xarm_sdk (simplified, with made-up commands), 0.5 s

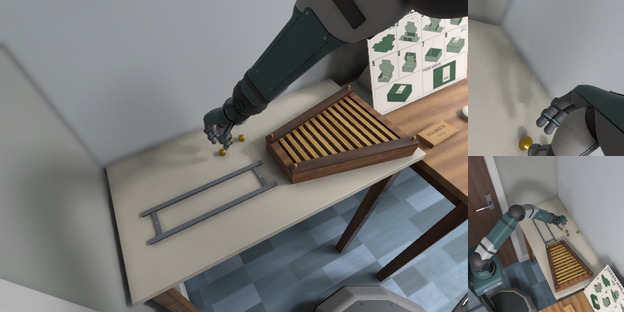R 691 188 54, 0 0 -100, 96 27 0, 25, tips 15 27 124, 24 66 125, 6 67 125. Base. Camera 222 357 594, 58 -25 -78, -49 -87 -9
arm.set_servo_cartesian([690.8, 188.3, 53.9, -179.9, 0.1, 105.5])
arm.set_gripper_position(219)
arm.move_thumb(15.1, 27.0, 123.8)
arm.move_index(23.9, 66.5, 125.2)
arm.move_middle(6.0, 66.9, 125.0)
base.move(0.0, 0.0, 0.0)

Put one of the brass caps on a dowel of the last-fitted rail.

arm.set_servo_cartesian([690.6, 188.8, 48.2, -180.0, 0.3, 105.4])
arm.move_thumb(15.2, 26.8, 123.8)
arm.move_index(23.9, 66.4, 125.2)
arm.move_middle(6.0, 66.8, 125.0)
base.move(0.1, 0.0, 0.0)
